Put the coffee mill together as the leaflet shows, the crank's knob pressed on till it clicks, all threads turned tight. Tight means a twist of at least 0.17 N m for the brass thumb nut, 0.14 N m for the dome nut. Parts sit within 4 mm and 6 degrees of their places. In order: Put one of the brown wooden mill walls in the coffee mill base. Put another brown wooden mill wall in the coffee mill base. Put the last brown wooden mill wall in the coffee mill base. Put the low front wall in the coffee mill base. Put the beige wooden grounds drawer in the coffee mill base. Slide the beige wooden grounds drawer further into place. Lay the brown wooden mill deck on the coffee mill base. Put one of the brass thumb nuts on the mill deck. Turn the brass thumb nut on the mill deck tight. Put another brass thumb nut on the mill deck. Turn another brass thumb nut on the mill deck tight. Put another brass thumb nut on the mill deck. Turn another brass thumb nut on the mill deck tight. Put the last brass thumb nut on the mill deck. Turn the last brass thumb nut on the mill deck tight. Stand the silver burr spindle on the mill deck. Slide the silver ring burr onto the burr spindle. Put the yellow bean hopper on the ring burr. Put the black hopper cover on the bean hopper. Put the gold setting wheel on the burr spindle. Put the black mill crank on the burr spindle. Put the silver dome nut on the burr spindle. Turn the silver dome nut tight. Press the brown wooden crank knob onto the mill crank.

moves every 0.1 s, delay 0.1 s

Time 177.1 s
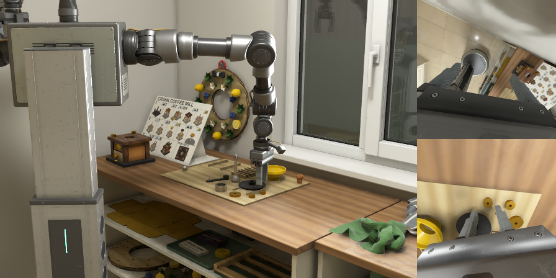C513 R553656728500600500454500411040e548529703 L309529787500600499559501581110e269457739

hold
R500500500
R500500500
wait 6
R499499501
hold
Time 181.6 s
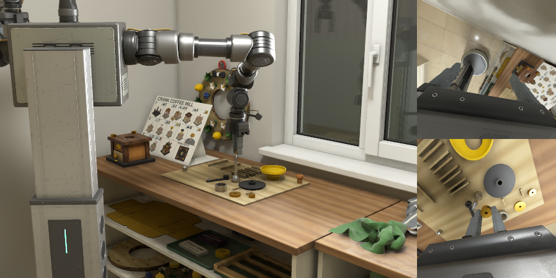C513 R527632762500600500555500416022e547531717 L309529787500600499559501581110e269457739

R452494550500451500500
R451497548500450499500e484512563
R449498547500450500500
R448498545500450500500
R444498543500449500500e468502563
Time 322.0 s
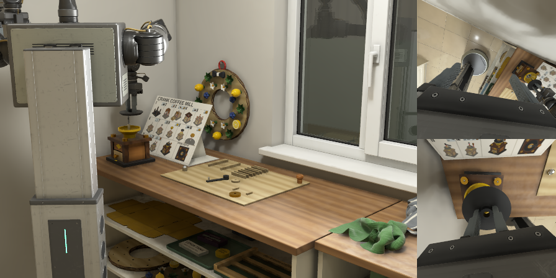C513 R410608848500600500581500441027e444520801 L308529787500600499559501581110e269458739

R496508504
R499508501500500500500
R500506500
R500503500
R500501500
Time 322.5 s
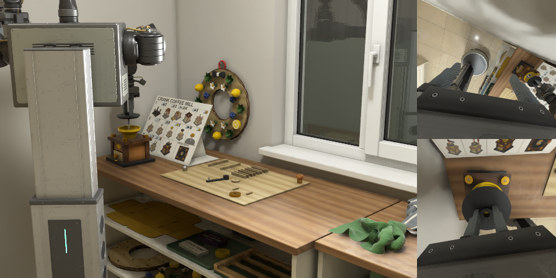C513 R408612850500600500581500441027e440523800 L309529787500600499559501580110e269458739

R500500499
hold
hold
hold
hold
R500503500
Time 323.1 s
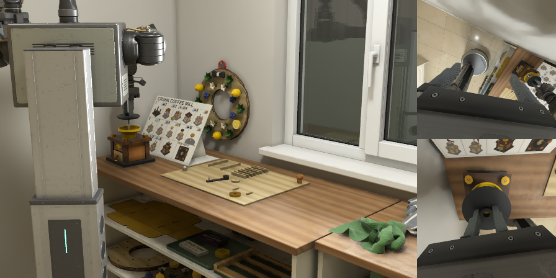C513 R408612850500600500581500441027e441523800 L309529787500600499559501581110e269458739

R500508500
R500514499
R500516499
R500515500
R500511500
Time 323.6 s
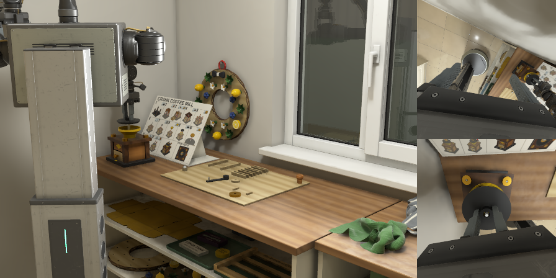C513 R408618850500600500581500441027e440527800 L309529787500600499559501581110e269458739

R500508499
R501504500
hold
hold
hold
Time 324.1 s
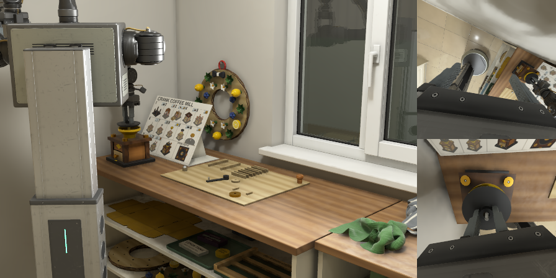C513 R408621850500600500581500441027e439530800 L308529787500600499559501581110e269458739

R500497500
R500493500
R500489500
R500489500
R500493499
hold
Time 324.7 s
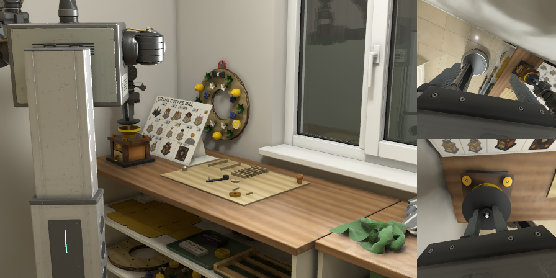C513 R408617850500600500581500441027e440527800 L309529787500600499559501580110e269458739

hold
hold
hold
R500499500
hold
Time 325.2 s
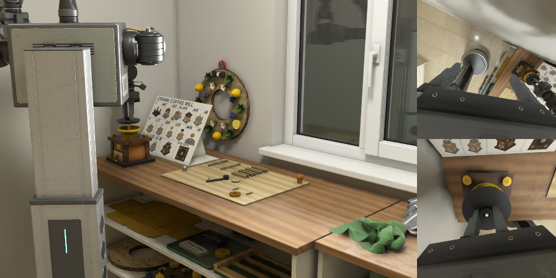C513 R408617850500600500581500441027e440527800 L309529787500600499559501580110e269458739

hold
hold
R500501500
R500502500
R500504499
R500506499
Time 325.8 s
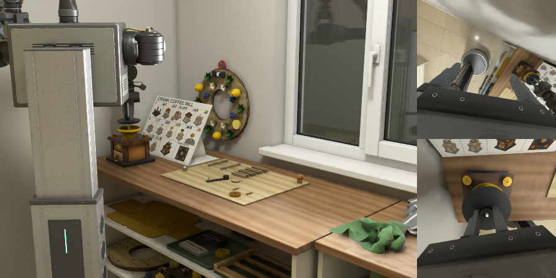C513 R408618850500600500581500441027e440528800 L309529787500600499559501580110e269458739

R501507500
R500506500
R500505500
R500503500
hold
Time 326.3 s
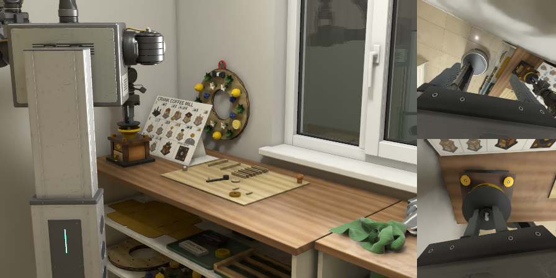C513 R408621850500600500581500441027e439530800 L309529787500600499559501580110e269458739

hold
hold
R501504500
R501506500
R501510500
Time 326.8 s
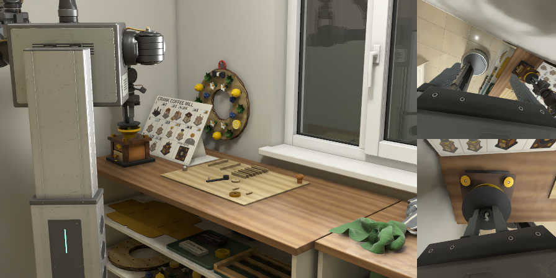C513 R408621850500600501581500441027e439530800 L309529787500600499559501581110e269458739

R502514501
R502516501
R501508503
hold
hold
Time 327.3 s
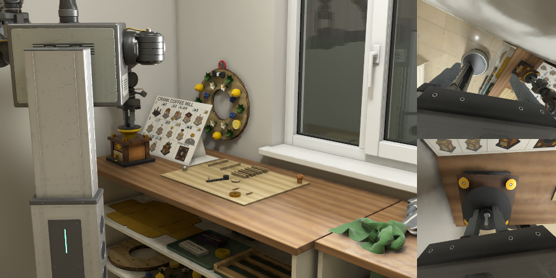C513 R409625851500600500581500441027e438533800 L309529788500600499559501580110e269458739

hold
hold
hold
R500500500500500500513
hold
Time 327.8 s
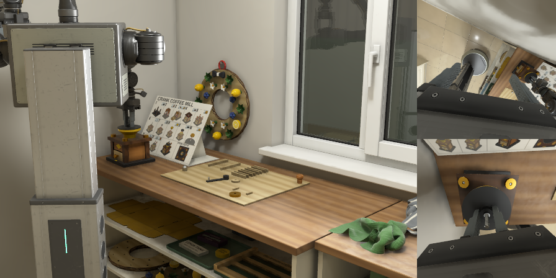C513 R409625850500600500581500441027e438533800 L309529787500600499559501581110e269458739

hold
hold
hold
hold
R501497500
R501491500
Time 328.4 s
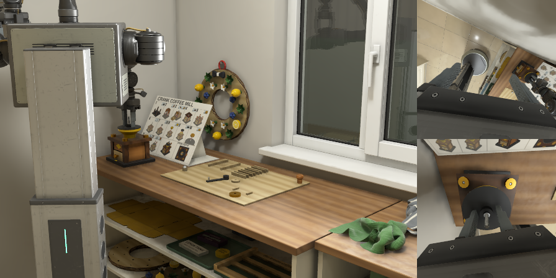C513 R409625850500600500581500441040e438533800 L309529787500600499559501580110e269458739

R500481500
R501471500
R506467499
R513468498
R524476496
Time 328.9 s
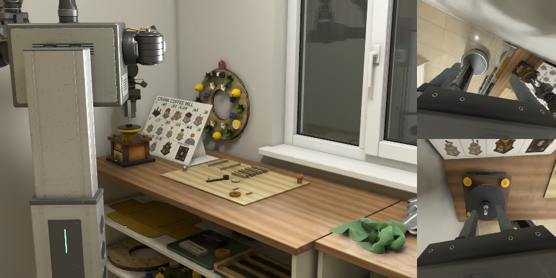C513 R411611850500600501581500441040e444523801 L308529787500600499559501581110e269458739

R535485495500499500500e537481499
R545494492
R551500490499499500503
R554505488499499500500
R556508486500499500510
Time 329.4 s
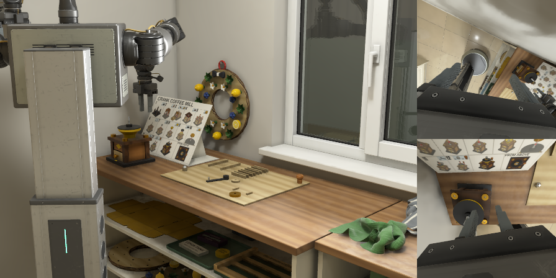C513 R435608846500600500582500442043e469517799 L309529787500600499559501580110e269458739

R559510482500499500500
R561511479500498500506
R563512475
R562513471499498500504
R558514468e549502471
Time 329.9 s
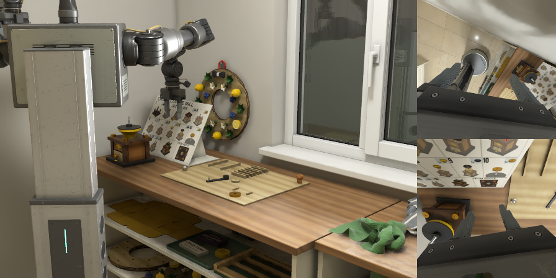C513 R465613837500600501583500444060e493518792 L309529787500600499559501581110e269458739

R556514465500498500500e546502468
R553515461e547505463
R551517457500499500500e543507461
R547518453500498500500e540509458
R543518450e539517453
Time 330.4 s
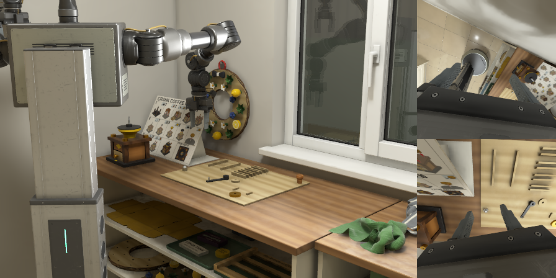C513 R496623814500600500585500447060e523522770 L309529787500600499559501580110e269458739

R540518448500499500500
R536520446500498500500
R532521443e528517446 Le500499500
R528521441499498500500
R523520440
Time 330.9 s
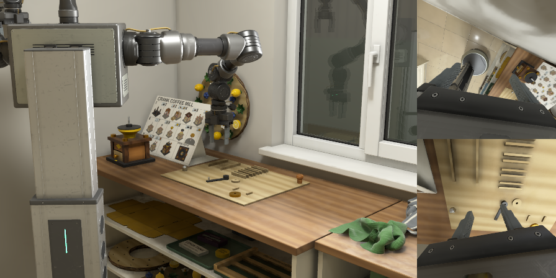C513 R514632788500600500586500450060e538529747 L309529787500600499559501581110e269458739

R519521439500499500500
R516522437500499500500
R514522437500498500500
R511522436
R508521436500499500500
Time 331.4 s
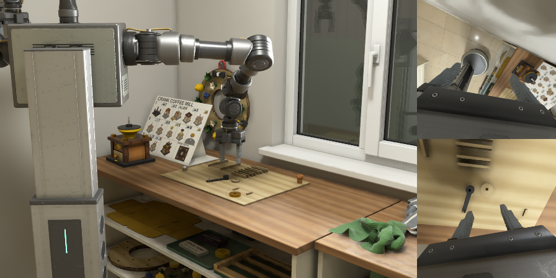C513 R525645752500600500588500452060e547533714 L309529787500600499559501581110e269458738

R505520440500499500500e502493468
R503518447500499500500e501491480
R502515456500499500500e500493489
R501512467e501495495
R500509478e501497499
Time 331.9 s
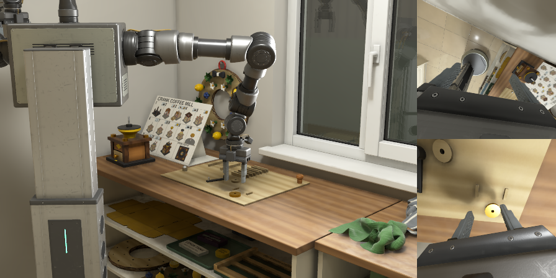C513 R527654726500600500589500454060e548529704 L309529787500600499559501581110e269458739

R500505487e500500501
R500502494e500500501
Re500500502
hold
hold
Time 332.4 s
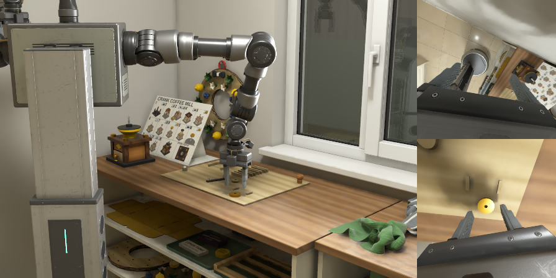C513 R527656722500600500589500454060e548529704 L309529787500600499559501581110e269457739

hold
R499505500
R499510500
R499516500
R499519499
R499515500
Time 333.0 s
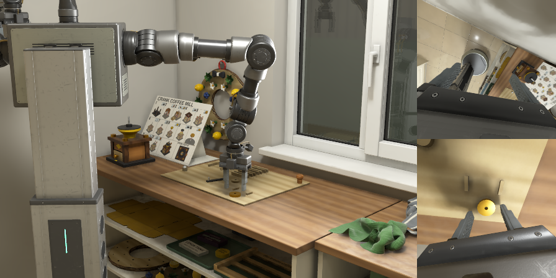C513 R527661722500600500589500454060e547534709 L309529787500600499559501580110e269457739

R500509499
R500504500
hold
hold
R500499500500500500460
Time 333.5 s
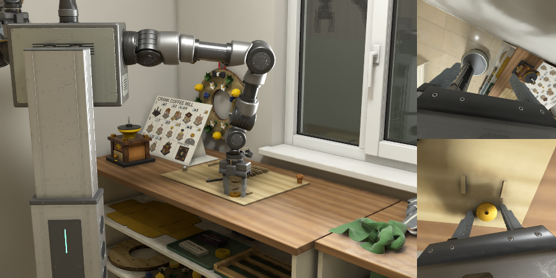C513 R527665722500600500589500454060e547536712 L309529787500600499559501581110e269457739

R500500500500500500460
R500500500500500500460
R500500500500500500460
R500500500500500500490
R500500500500500500490
R500500500500500500490
hold
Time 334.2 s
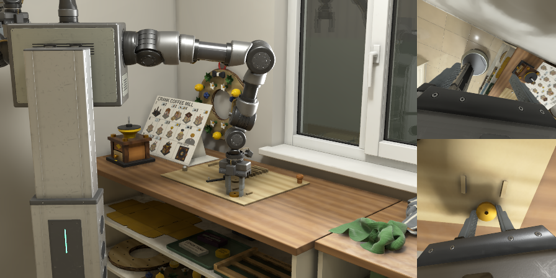C513 R527664722500600500589500454042e547536712 L309529787500600499559501581110e269457739

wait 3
R500496500
R500492501
R500483504
R500476510
R499473521500499500500
R498474533500498500500
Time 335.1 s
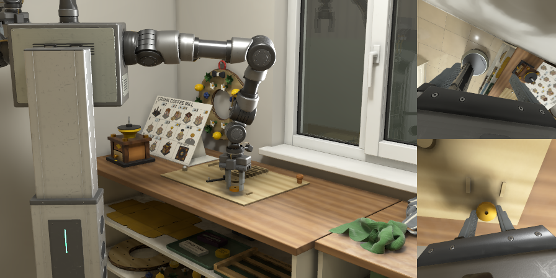C513 R527656725500600500589500454042e548530706 L309529787500600499559501580110e269457739

R498477543500498500500
R497480550500497500500
R495481554500497500500
R493482554500497500500
R491482553500497500500
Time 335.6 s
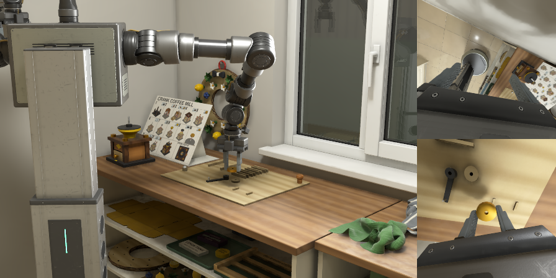C513 R524645750500600500591500458042e547532714 L309529787500600499559501581110e269457739

R488481554500497500500
R485480557500497500500
R482479559500497500500
R477478561500497499500
R474479560500496499500
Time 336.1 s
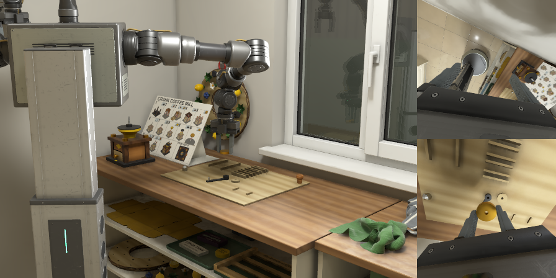C513 R516634780499600500593501463042e542537736 L309529787500600499559501580110e269457739

R469479558500496500500e478501556
R466479555500496500500e474491557
R462479552500496500500e470482556
R459481549500496500500e466475553
R455482546501496500500e461474552 Le500501500
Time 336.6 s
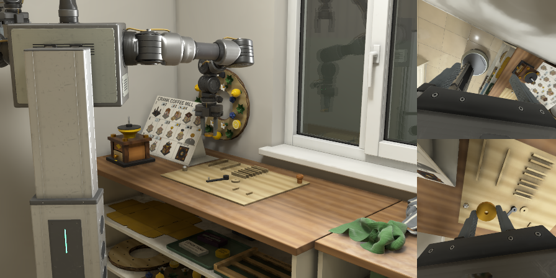C513 R497623809499600500595500470042e527531766 L309529787499600499559501581110e269457739

R452482543501496499500e457475548 Le501501500
R449482539500496500500e454481543
R446484536500496500500e452489539
R443486532500496500500e450487535
R440487529501496500500e448485531
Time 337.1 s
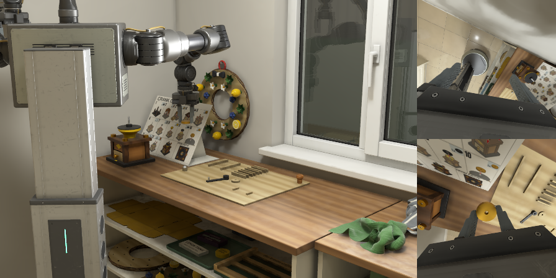C513 R473615829500600500597500477042e507523784 L309529787500600499559501581110e269458739

R439487525501496500500e446489527
R437488522500496500500
R435490518500497500500
R436491515501497500500
R439492512501497500500
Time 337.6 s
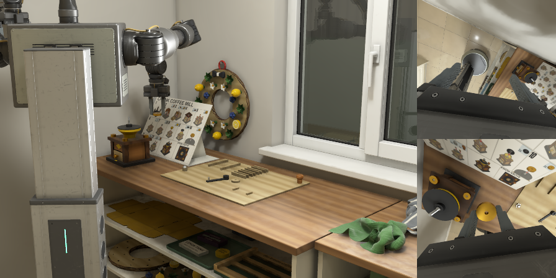C513 R436609842500600500599500484042e470519799 L309529787500600499559501581110e269458739

R445493510500497501500
R454495507500498501500e454493503
R464496504500498500500e461493501
R477496502e475498500
R485498502e485501500
